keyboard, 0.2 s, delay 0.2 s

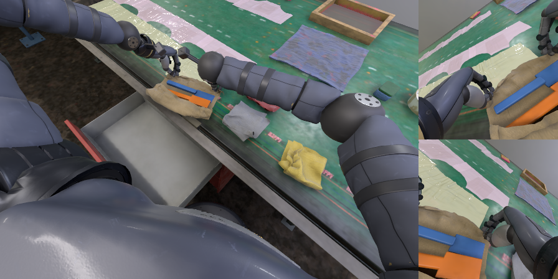R 28 478 471, -12 99 10, 54 -2 84, 0, tips 15 43 123, 24 53 125, 6 57 124, -10 43 56, -22 42 51. L -139 477 551, 13 99 -6, -54 2 -84, 0, tips 15 -43 122, 23 -54 124, 6 -54 123, -10 -43 56, -22 -41 51. Base. Head 22 62. Camera 1348, 0 88 47, 100 0 0

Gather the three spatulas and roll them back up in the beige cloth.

R> r3 w1 thumb 1 1 0 index 0 -2 -1 middle 0 -1 0 L> d1 r2 w1 thumb 0 -2 0 middle 0 2 -1
